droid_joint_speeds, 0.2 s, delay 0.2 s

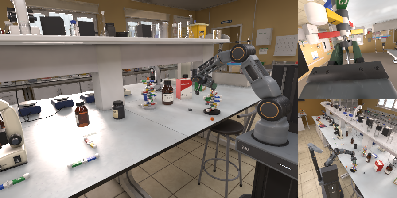R joints 85 28 93 -59 83 -58, -62 -465 1110, -86 10 -50, -11 -99 0, 29. Torso joints 521. Base. Camera 971 379 1369, -48 -84 -26, -86 50 -5

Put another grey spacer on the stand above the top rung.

[0.00, 0.01, 0.00, 0.00, 0.00, 0.01, 0.53, 0.000, 0.000, 0.000, 0.00]
